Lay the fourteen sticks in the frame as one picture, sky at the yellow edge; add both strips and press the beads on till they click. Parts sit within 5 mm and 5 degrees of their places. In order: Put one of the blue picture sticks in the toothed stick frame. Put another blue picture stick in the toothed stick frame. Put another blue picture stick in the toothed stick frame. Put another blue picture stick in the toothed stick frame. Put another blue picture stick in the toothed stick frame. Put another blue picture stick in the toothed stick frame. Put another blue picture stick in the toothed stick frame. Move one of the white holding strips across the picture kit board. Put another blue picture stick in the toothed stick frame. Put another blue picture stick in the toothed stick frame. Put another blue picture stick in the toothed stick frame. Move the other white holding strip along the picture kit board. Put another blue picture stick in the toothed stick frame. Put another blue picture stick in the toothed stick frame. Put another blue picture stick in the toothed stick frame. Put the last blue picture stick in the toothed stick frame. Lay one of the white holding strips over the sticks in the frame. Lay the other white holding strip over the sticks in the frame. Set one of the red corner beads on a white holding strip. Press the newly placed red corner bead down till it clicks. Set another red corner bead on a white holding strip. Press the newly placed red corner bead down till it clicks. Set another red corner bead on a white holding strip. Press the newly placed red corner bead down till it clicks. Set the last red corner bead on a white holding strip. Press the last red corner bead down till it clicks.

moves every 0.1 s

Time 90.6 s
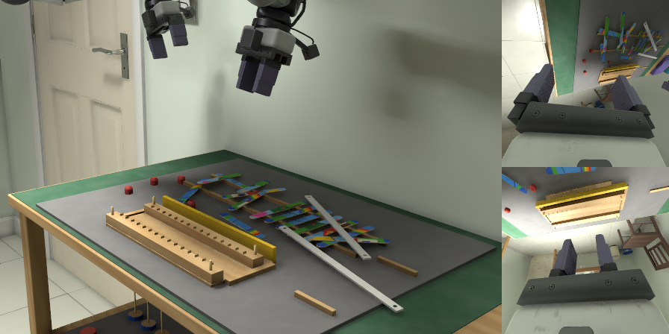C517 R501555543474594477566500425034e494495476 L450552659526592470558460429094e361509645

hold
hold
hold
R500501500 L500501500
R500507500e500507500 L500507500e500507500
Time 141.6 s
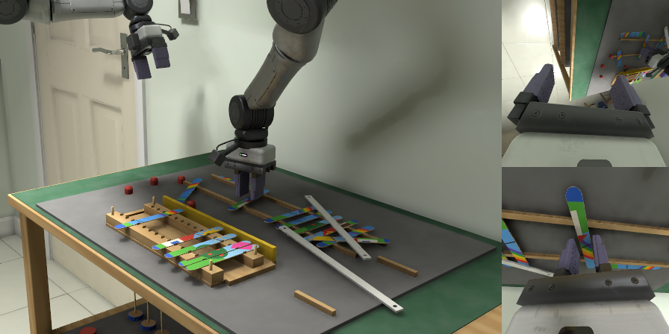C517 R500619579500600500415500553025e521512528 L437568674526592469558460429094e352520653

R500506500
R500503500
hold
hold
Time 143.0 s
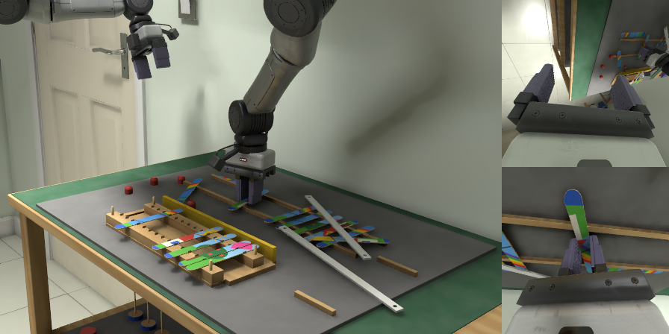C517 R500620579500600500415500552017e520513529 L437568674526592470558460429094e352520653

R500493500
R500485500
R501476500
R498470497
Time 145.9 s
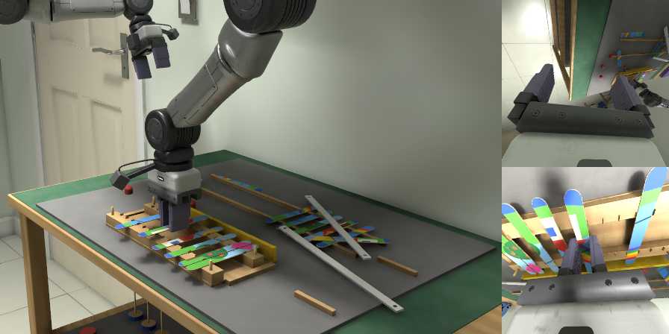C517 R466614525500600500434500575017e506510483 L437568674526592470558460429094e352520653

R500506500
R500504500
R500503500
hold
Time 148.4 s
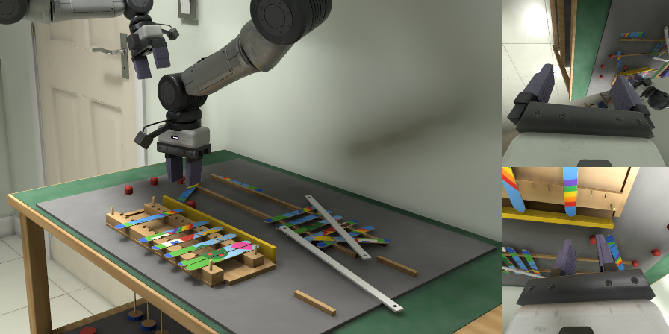C517 R467605564500600500414500551034e515516514 L437568674526592470558460429094e352520653

R502497556500487500500
R502497556500487500500
R501498555500488500500
R501500550500489500500
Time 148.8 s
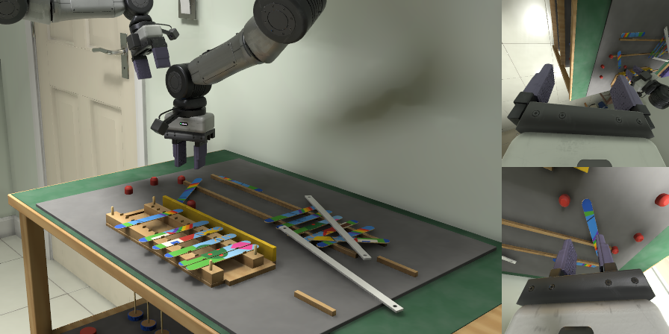C517 R468604589500600500406500533034e516516537 L437568674526592470558460429094e352520653

R501503541500490500500
R501508526500494500500
R500512513500497500500
R499512504
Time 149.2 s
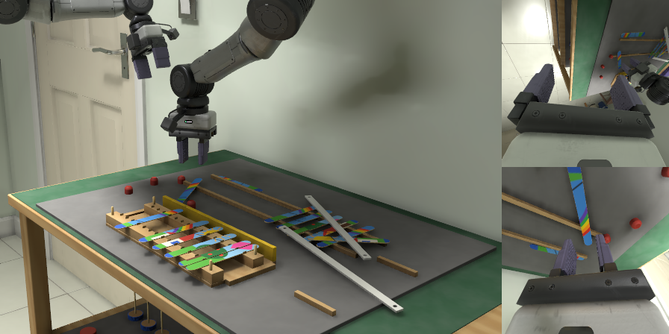C517 R468606601500600500403500524034e512516549 L437568674526592470558460429094e352520653

R500508500
R500504500501500500500
hold
hold
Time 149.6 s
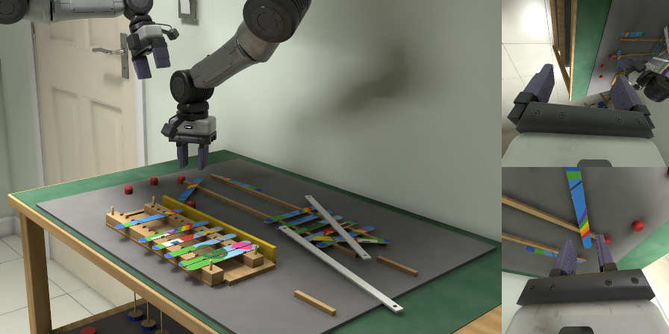C517 R468609602500600500403500523034e511517549 L437568674526592470558460429094e352520653

hold
R499505493501500498491
R497512486503500497500
R494518480504501496500
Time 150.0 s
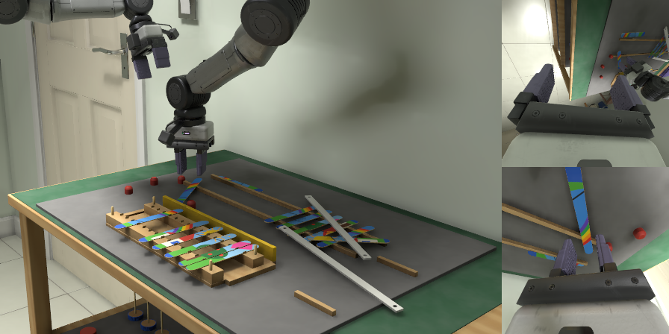C517 R468611599502600502403502523034e510519547 L437568674526592470558460429094e352520653

R494521479504501495500
R496519486
R499515493502500498500
R501510499
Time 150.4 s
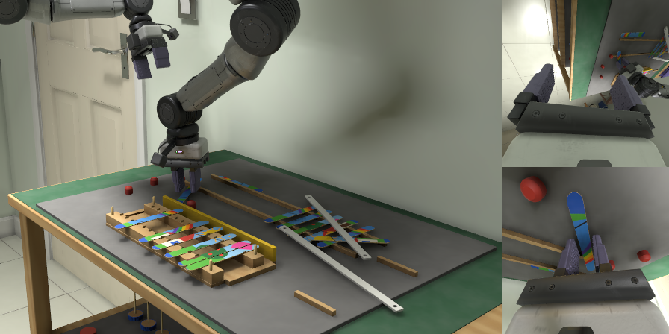C517 R466619593508599507403506524025e506523542 L437568674526592470558460429094e352520653

R500506500
R500503500
R500502500
hold
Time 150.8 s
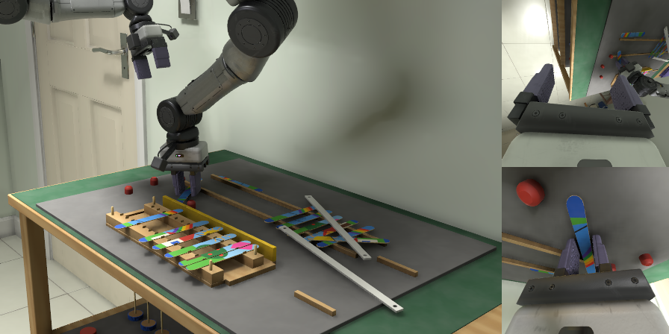C517 R466621592508599507403506524025e505523542 L437568674526592470558460429094e352520653

hold
R500499501500500500489
hold
R500500500
hold
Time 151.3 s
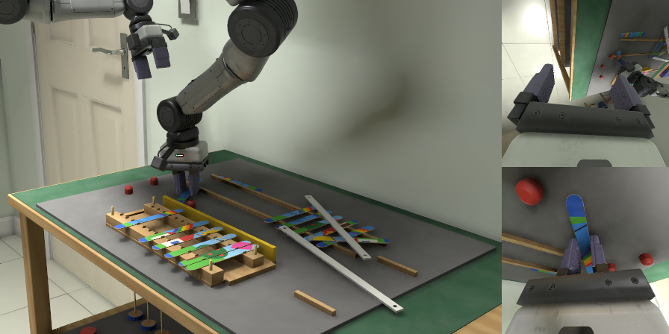C517 R466621593508599507403506524017e505523542 L437568674526592470558460429094e352520653

hold
hold
R500493499499500501500
R499483499
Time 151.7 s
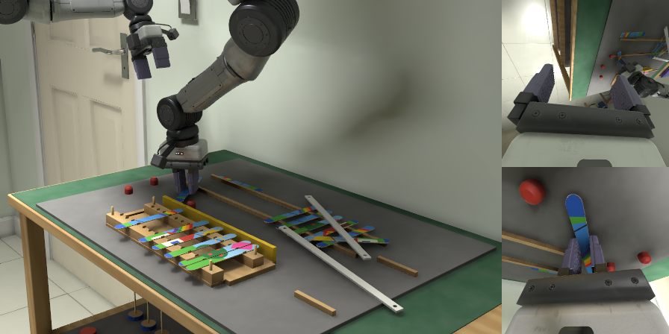C517 R466619592507600506403505524017e506523542 L437568674526592469558460429094e352520653

R499472499497501503500
R497465494496502505500
R491469478496508505500
R483478461497515504500
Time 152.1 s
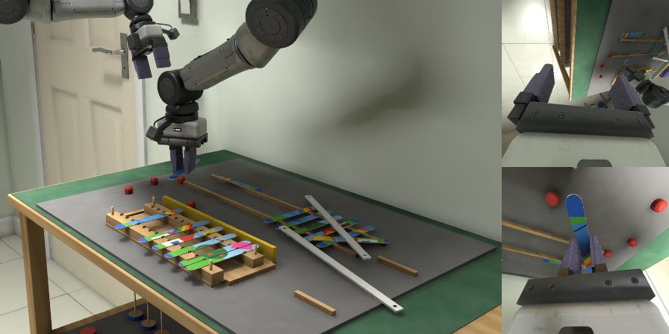C517 R463606586501600501405501532017e513519538 L437568674526592470558460429094e352520653

R477488451498518502500
R477495448499520501500
R477500448500520500500
R477502448500520500500
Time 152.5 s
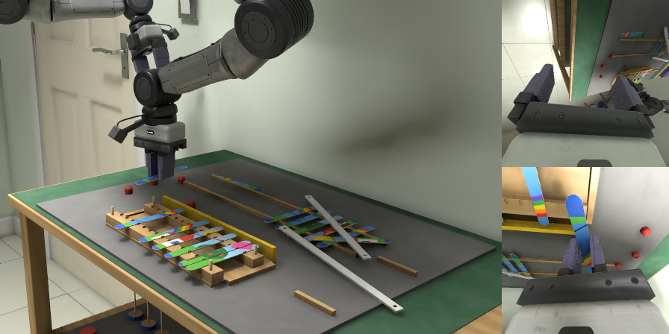C517 R453604564500600500419500558017e509521518 L437568674526592469558460429094e352520653

R478503452500519500500
R481506457500516500500
R487511469500512500500
R492515481500507500500
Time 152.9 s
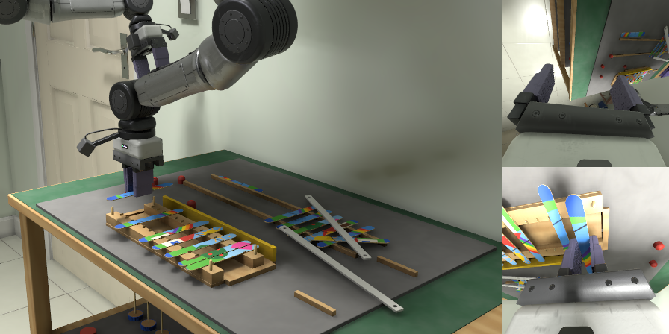C517 R447606549500600500432500573017e501522501 L437568674526592469558460429094e352520653

R497515492500503500500
R499513498
R500510500
R500508501
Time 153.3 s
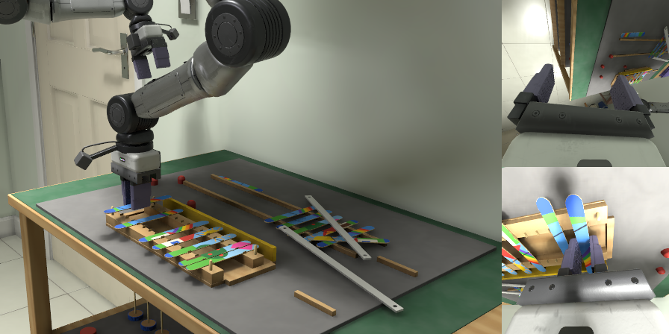C517 R446613547500600500434500575017e499524501 L437568674526592470558460429094e352520653

R500504500
hold
R500500500
hold
hold
